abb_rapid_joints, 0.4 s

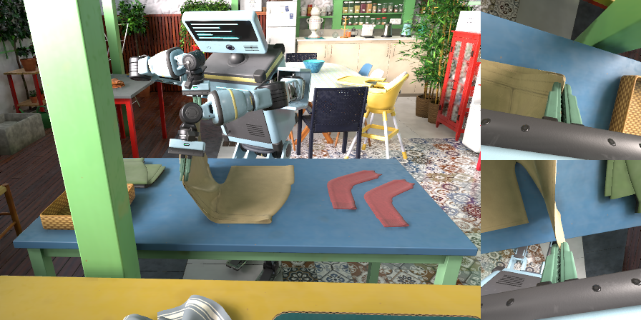R joints 132 21 -80 113 114 -100 65, 359 -50 272, -9 -4 -100, 51 -86 -1, 2. L joints 125 17 -105 58 -96 70 -106, 726 166 159, 38 9 -92, 49 -87 11, 3. Torso joints 405. Base. Camera 1546 890 663, -79 -49 -38, -52 85 -2
T_ROB_R: MoveAbsJ [132.0,20.7,-80.1,113.0,114.4,-100.3,65.2], vmax, fine, tool0;
T_ROB_R: g_MoveTo 2.3;
T_ROB_L: MoveAbsJ [125.0,16.7,-104.7,57.6,-96.2,70.4,-105.8], vmax, fine, tool0;
T_ROB_L: g_MoveTo 3.2;
Set_torso [405.2];
Set_base [0.0,0.0,0.0];

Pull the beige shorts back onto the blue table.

T_ROB_R: MoveAbsJ [132.0,20.5,-80.1,113.0,114.5,-100.4,65.3], vmax, fine, tool0;
T_ROB_R: g_MoveTo 0.0;
T_ROB_L: MoveAbsJ [125.0,16.9,-104.7,58.0,-96.3,70.3,-105.7], vmax, fine, tool0;
T_ROB_L: g_MoveTo 0.0;
Set_base [-22.0,43.2,0.0];
